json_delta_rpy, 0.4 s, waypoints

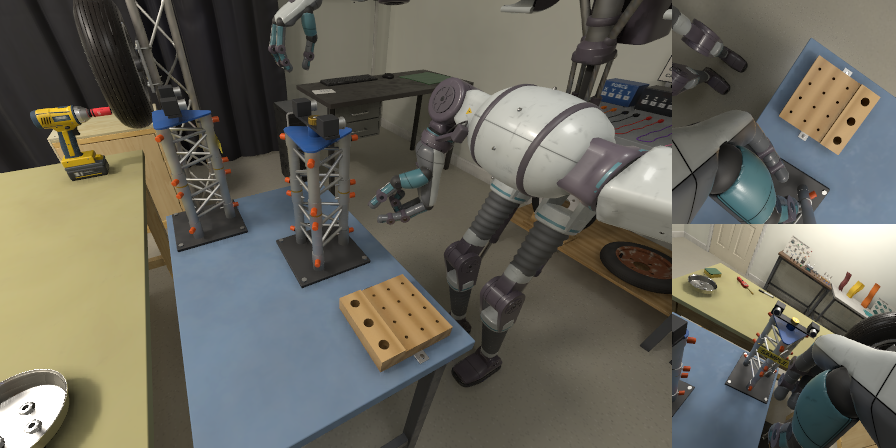R 561 -380 1134, 0 0 -100, 100 0 0, 28, tips 21 34 153, 34 83 154, 9 82 155. L 504 37 903, 84 -23 -49, 46 -17 87, 10, tips 21 -37 153, 23 -80 155, 8 -55 93. Base. Camera 797 528 1283, -29 -75 -60, -93 36 -1

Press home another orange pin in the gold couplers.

{"right": {"position": {"x": -0.2, "y": 0.0, "z": 0.2}, "rotation": {"roll": -0.1, "pitch": 0.1, "yaw": 0.0}, "grip": 0.23, "thumb": {"thumb_x": 0.2, "thumb_y": 0.4, "thumb_z": 0.4}, "index": {"index_x": 0.0, "index_y": 0.1, "index_z": 0.0}, "middle": {"middle_x": 0.0, "middle_y": 0.3, "middle_z": -0.1}}, "left": {"position": {"x": 36.0, "y": 121.0, "z": 13.2}, "rotation": {"roll": -7.0, "pitch": 13.0, "yaw": 19.6}, "thumb": {"thumb_x": -0.1, "thumb_y": -0.2, "thumb_z": 0.0}, "index": {"index_x": 0.3, "index_y": -0.6, "index_z": 0.1}, "middle": {"middle_x": 0.0, "middle_y": 0.0, "middle_z": 0.1}}}
